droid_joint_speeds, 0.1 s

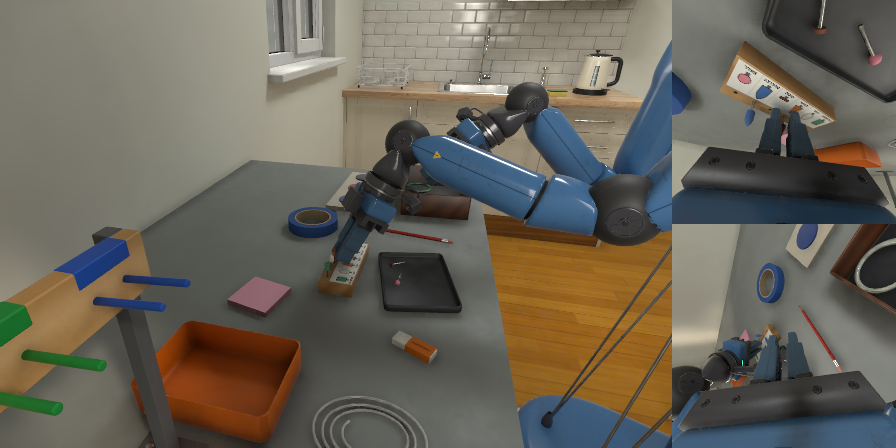R joints -9 2 132 0 -85 -119, 546 -142 138, 75 12 -65, -48 -57 -67, 14. L joints -23 38 67 -21 -84 43, 707 35 44, 46 19 -87, -38 93 1, 13. Torso joints 635. Camera 642 657 409, 11 -89 -44, -99 -13 0

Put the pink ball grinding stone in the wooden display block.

[0.00, 0.00, 0.00, 0.00, 0.00, 0.00, 0.85, -0.07, -0.09, 0.38, -0.02, -0.29, -0.05, 0.86, 0.000]
